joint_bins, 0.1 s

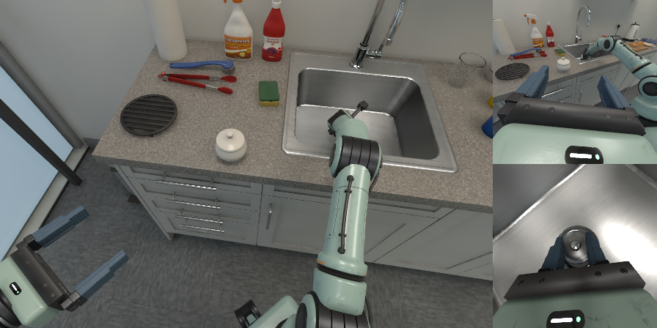R joints 45 48 -9 60 127 -20 70, 333 -763 765, 16 -65 -74, -97 -24 0, 40. L joints -21 -15 -23 129 67 65 53, 263 62 1139, 23 -96 -13, -97 -22 -11, 94. Torso joints 283. Camera 13 -42 1554, 45 -33 -83, -59 -80 0

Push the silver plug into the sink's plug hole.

128 127 127 130 128 129 129 109 128 128 128 128 128 128 128 255 128
